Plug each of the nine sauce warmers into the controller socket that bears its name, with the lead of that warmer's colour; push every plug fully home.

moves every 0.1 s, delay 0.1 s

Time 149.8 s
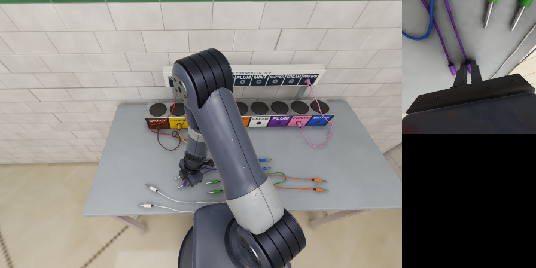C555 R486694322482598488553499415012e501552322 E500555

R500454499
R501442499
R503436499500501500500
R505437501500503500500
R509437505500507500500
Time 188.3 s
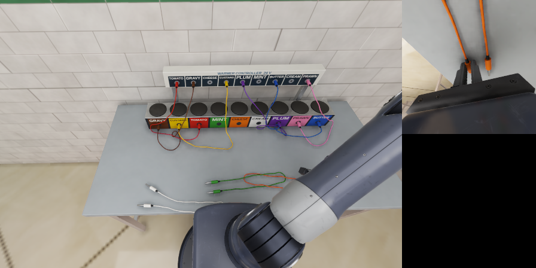C555 R627693315522598498507500600012e597554305 E500555

R499453499
R498442499
R497436501
R493435502
R486438505
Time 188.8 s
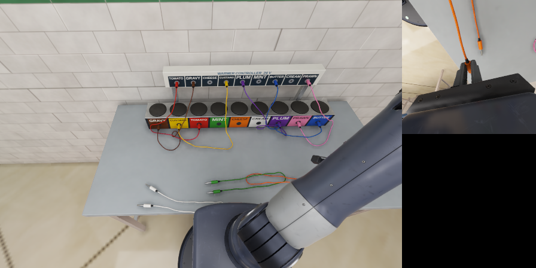C555 R627665315523597498507500600012e581536294 E500555

R478440508
R470444511
R464450513500500501500
R457454516500498501500
R453460518500496501500
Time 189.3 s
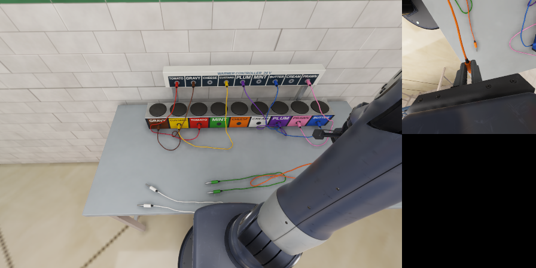C555 R612635321523597498507500600012e555522279 E500555

R448468520500493500500
R444476522500490500500
R441484523500487501500
R440491524500485501500
R440497524500483501500
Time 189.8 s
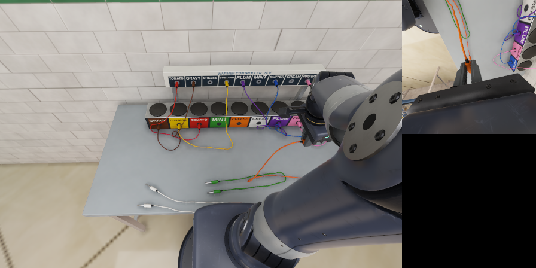C555 R583620332523597502489500599012e540520265 E500555

R439500524500482501500
R438503525500481501500
R439505526500480501500
R441506528501479501500
R442506533501477501500
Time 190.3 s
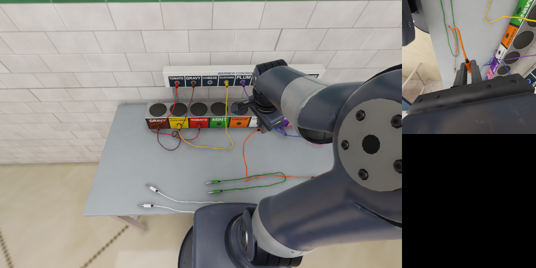C555 R550621345520597510456501590012e539520266 E500555

R446508539500474501500
R450509546500471500500
R458510552501468500500
R465511557501466501500
R473512560501465501500
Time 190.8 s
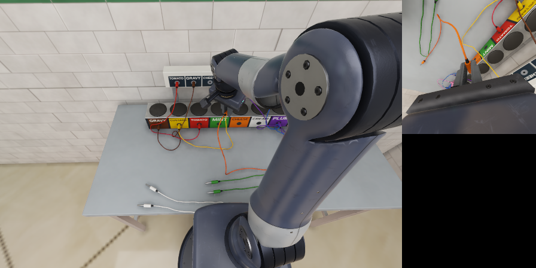C555 R524625368513597518417500555012e534522285 E500555

R477513562501464500500
R482515559501468500500
R486517555501473500500
R492517543501483501500
R497516529501493501500
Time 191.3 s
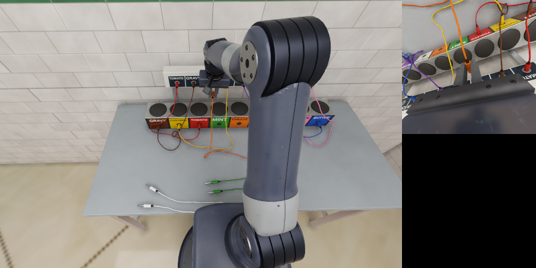C555 R513632398500598522400500501012e528533310 E500555

R500510515501498500500
R501504504
hold
hold
hold
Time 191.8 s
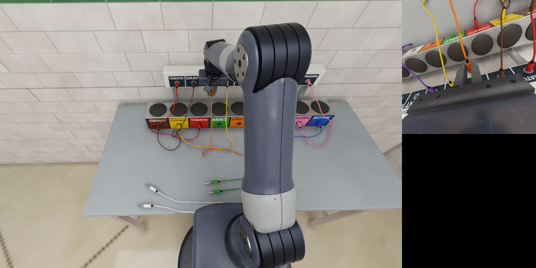C555 R512636404499597523400500498012e528538317 E500555

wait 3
R501499499
hold
hold
R501503505
R500506511
R499507514
R499504514
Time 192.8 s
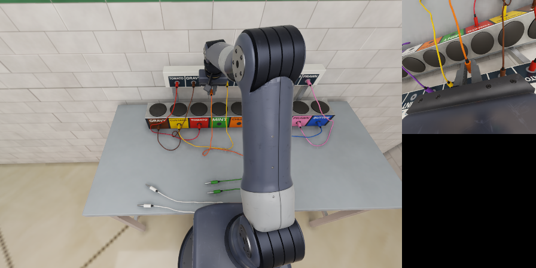C555 R512638407499597522400500498012e527540320 E500555

R500502513
R501500511
R501499510
R500499510
R500499511501500500500
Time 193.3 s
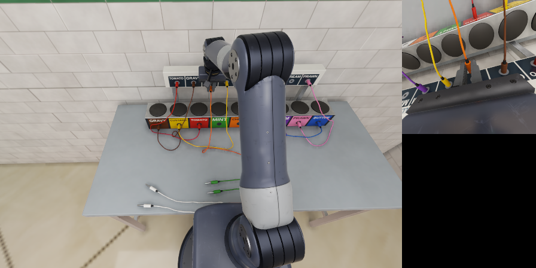C555 R512639415499597522400500498012e526546326 E500555

R501499512502500500500
R501499514502500500500
R501498515502500500500
R501498516503500500500
R501498517504501500500
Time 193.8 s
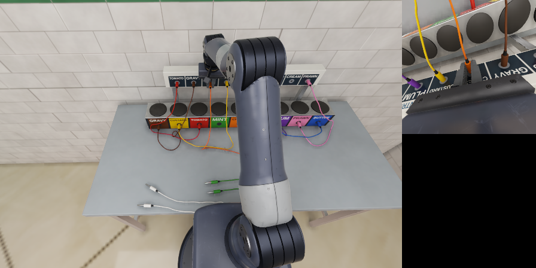C555 R512639421499597524400500497012e526549330 E500555

R501498513504501500500
hold
R501498511505500500500
hold
R501498510
R501498506
R501498503504500500516
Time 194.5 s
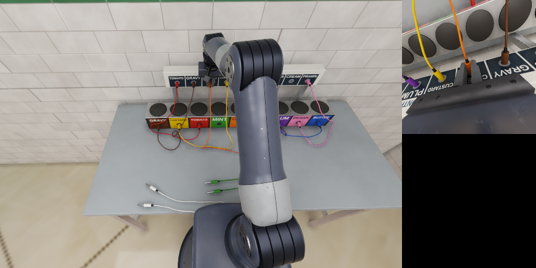C555 R512639423500597523400500498012e526551332 E500555

R501498502
hold
hold
R500497497
R501487493
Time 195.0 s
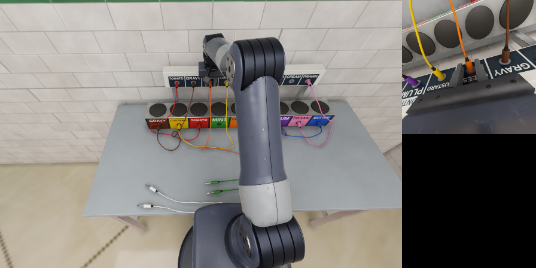C555 R512639423500596526400500498028e526550330 E500555

R501477485
R502476468501501500500
R504485452500502500500
R515494443499509500500
R529501443498518500500
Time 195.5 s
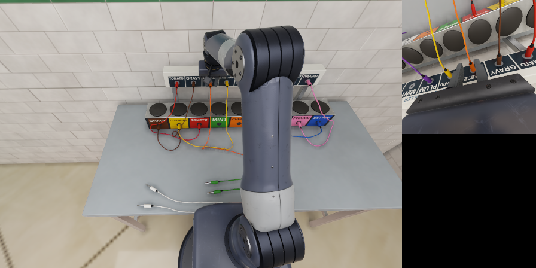C555 R512631410500596527400500499028e528539318 E500555

R542508449497526501500
R551512455496532501500
R554514459496535501500
R553515460497535501500
R555515459497535502500
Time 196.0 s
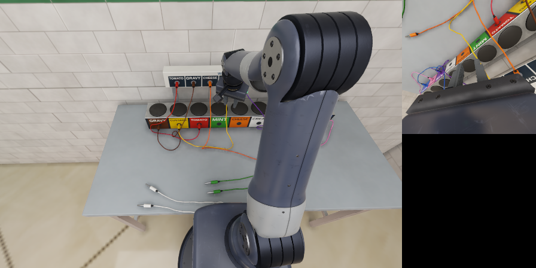C555 R534635383510597520411500546028e535529303 E500555

R553515460497534502500
R552518461498535502500
R551522461498536502500
R549526463499535502500
R544528467499533501500
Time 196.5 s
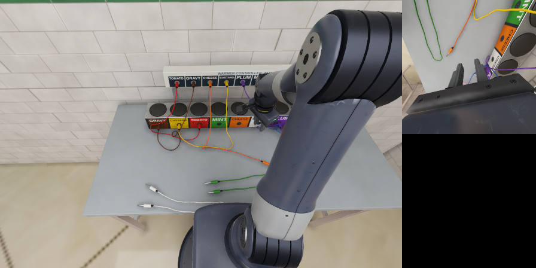C555 R563645362515599507459500591028e544527298 E500555

R533525475499526500500
R523519482500518499500
R512510491500510499500
hold
hold
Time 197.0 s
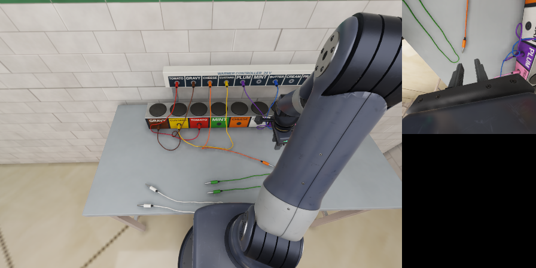C555 R578656349516599500501500600028e552530303 E500555

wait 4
R500500500
hold
hold
hold
R499513498500508500500
R498528496500517500500
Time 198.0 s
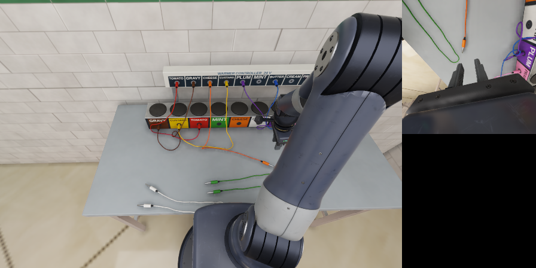C555 R578656350516599500501500600028e552530303 E500555

R497542494500524500500
R497549493500529500500
R497543494500525500500
R498531495501519500500
R499514497501510500500
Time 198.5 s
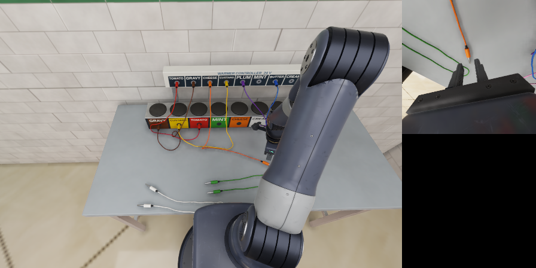C555 R577679346514599492545500589028e558543322 E500555

R500504498
hold
hold
R500511500
R500523501
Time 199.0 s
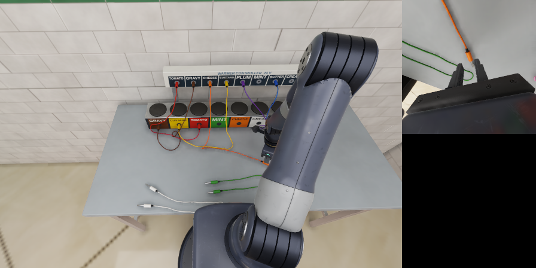C555 R577682346514599492550500587028e559544323 E500555

R500526501500499500500
R500523500
R500516499
R500508499
hold
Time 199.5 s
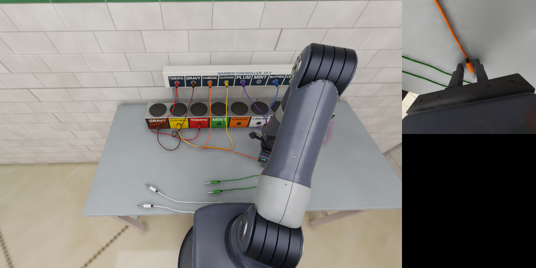C555 R576694346514599492549500587028e561553331 E500555

hold
R500501500500500500472
hold
R501501500
hold
hold
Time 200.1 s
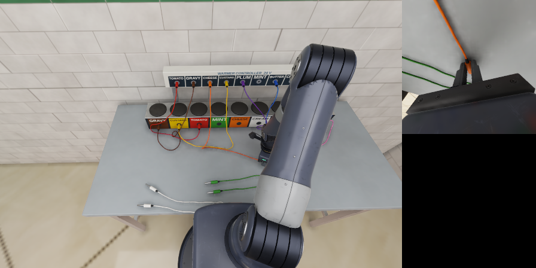C555 R576694346513599492549500587013e561554331 E500555

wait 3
R501488500
R501475500500498500500
R500470499500489500500
R499471499500480500500
R497467502500469500500
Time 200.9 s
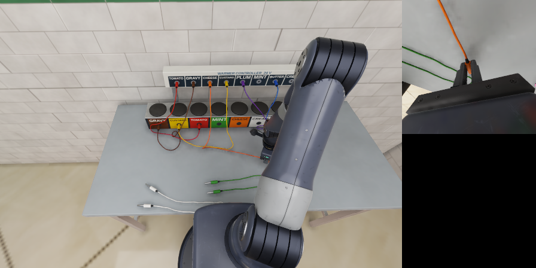C555 R577686346514599493543500590012e559547325 E500555

R493464505500460500500
R487465508500456500500
R482470511500456500500
R476481514500456500500
R471493517500455500500
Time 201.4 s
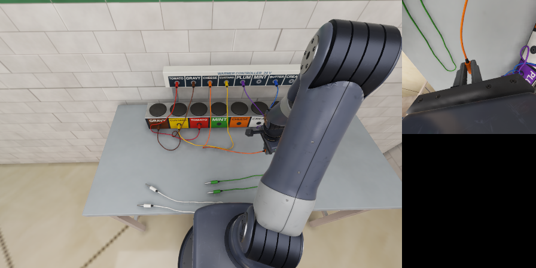C555 R571668350515599504474500596012e552534311 E500555

R469504520500456500500
R470511523500455501500
R476517525500455501500
R482521528500456500500
R487523530501461500500
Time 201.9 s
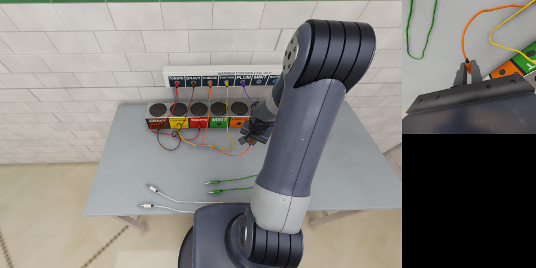C555 R556670362507599514410500544012e546537316 E500555

R491523529501468500500
R495520526500480500500
R498517522500491500500
R500509512
R500503503
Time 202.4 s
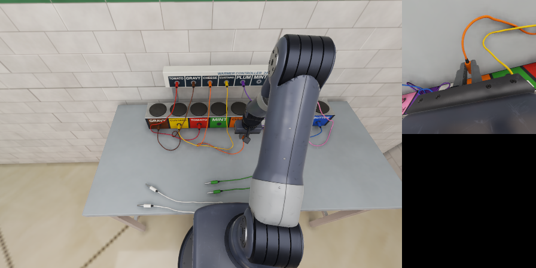C555 R552682376500599515400500498012e547548329 E500555

R500499499
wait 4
R501499499
hold
hold
R500499499
hold
R500502503
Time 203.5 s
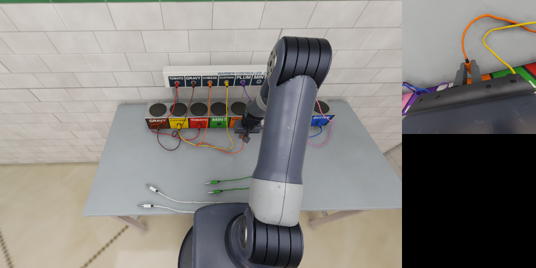C555 R552683377500599516400500498012e547549330 E500555

R500506509
R499508514
R499508516
R500505516
R500502513
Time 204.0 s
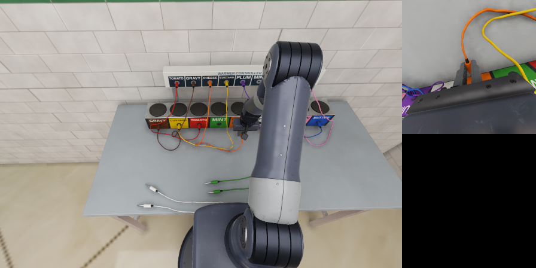C555 R551686384500599515400500498012e547553334 E500555

R500499511
R500499510
R500499511501500500500
R500499512502500500500
R499499514502500500500
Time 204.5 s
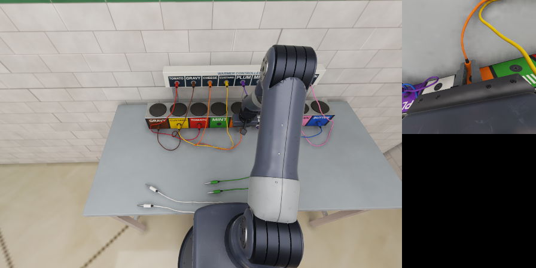C555 R551687390500599516400500498012e546557336 E500555

R499498515502500500500
R500498515503500500500
R500498518
R499498517504500500500
R499498512504500500500
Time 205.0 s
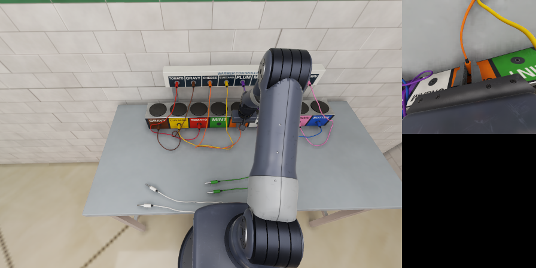C555 R551687397500599516400500498012e546560339 E500555

hold
hold
hold
hold
R499498507
R500498503504500500516
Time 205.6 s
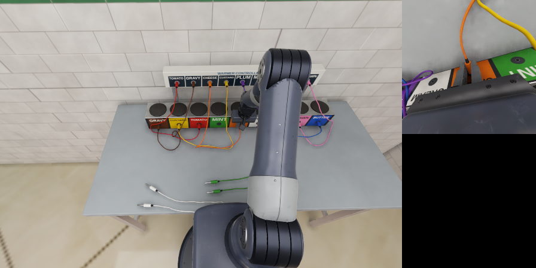C555 R551687397500599517400500498012e546560339 E500555

R499498502
hold
hold
R501497498
R501487495
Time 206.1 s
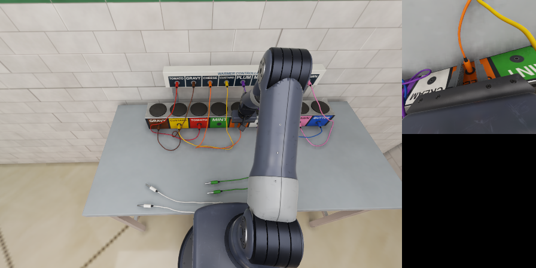C555 R551686397500598520400500498028e546558338 E500555

R501477488
R501472472
R501472457
R500474447501497500500
R498477444501493500500
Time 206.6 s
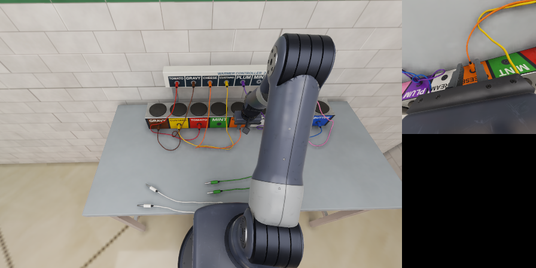C555 R551674383500598520400500497028e546547328 E500555

R492483443500483501500
R485488442500473501500
R478494446501465500500
R474499449501461500500
R470504450501458500500
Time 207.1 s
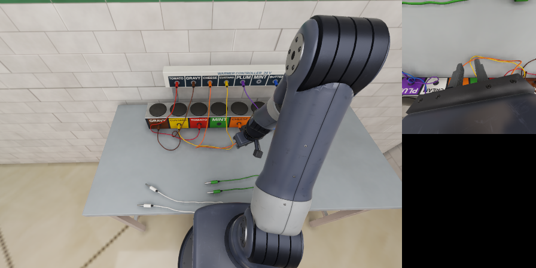C555 R544667353490598520411500454028e545532310 E500555

R467506450500457500500
R467510451500457500500
R468515452500456501500
R473519456500459501500
R477522461500462500500
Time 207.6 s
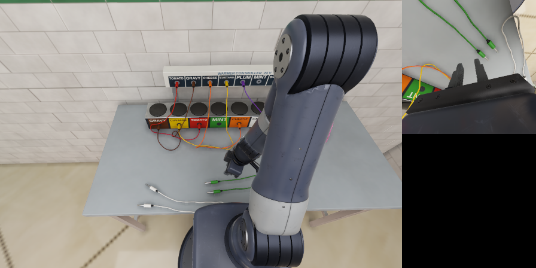C555 R527673326478597507471500404028e540531308 E500555

R481520468500468500500
R486516476500476500500
R493510485500485500500
R498504494
hold
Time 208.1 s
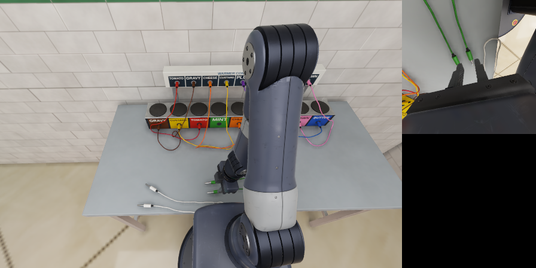C555 R519681313478598496515500401028e531539319 E500555

hold
hold
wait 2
R500501501
R500501500500499500500
R501500500
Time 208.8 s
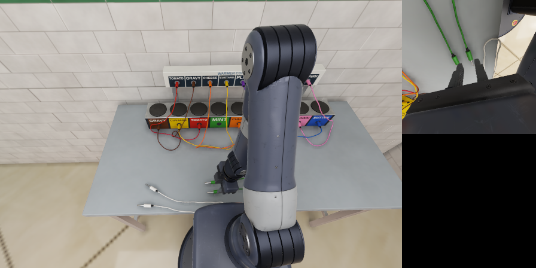C555 R519681313478598496516500401028e531540320 E500555

hold
hold
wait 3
R500500499
R500501499
hold
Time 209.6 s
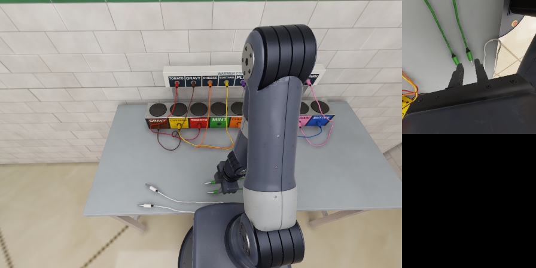C555 R519681313478598496516500401028e531540320 E500555

hold
hold
hold
R500497500
R500486499500500501500
R500475499
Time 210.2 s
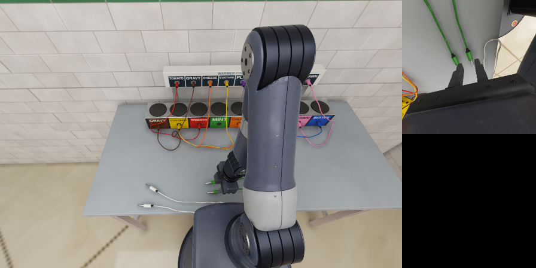C555 R519681313478598496516500401028e531540320 E500555

R501472499
R501474499500499500500
R501484499
hold
hold
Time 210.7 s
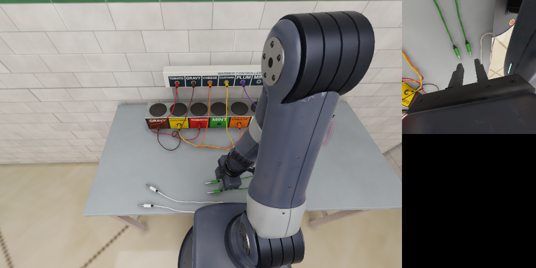C555 R519669313477597497517500401028e534528303 E500555

hold
R490497504
R477494508500501500500
R463491513
R454489518500501500500
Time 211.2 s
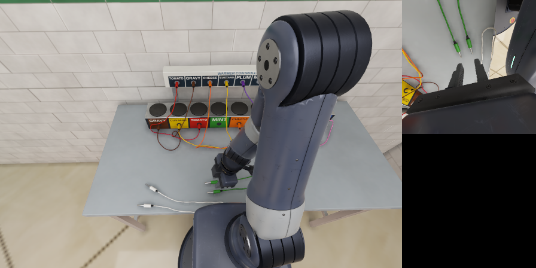C555 R514668315477597496516500401028e531528301 E500555

R449487520
R448487520500501501500
R449487520500502501500
R452488519
R463491514
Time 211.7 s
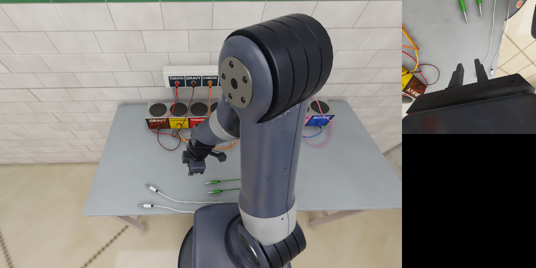C555 R487662326478597497514500401028e519528296 E500555

R475493510
R488496505
hold
hold
hold
